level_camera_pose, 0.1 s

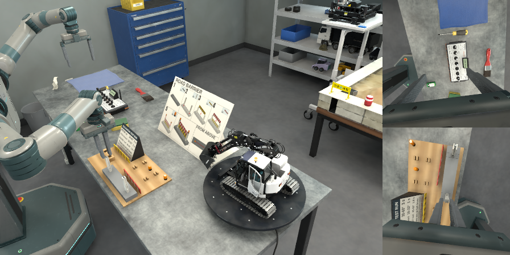R -411 753 969, 0 100 0, -79 0 -61, 20. L -666 573 1602, 0 100 0, 80 0 60, 128. Base. Camera 878, -4 55 83, 100 6 0
R397688492500600500421500439020 L333643650500600500580500560128 B500500500

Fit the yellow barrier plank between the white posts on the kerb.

R399681504500600500421500438020
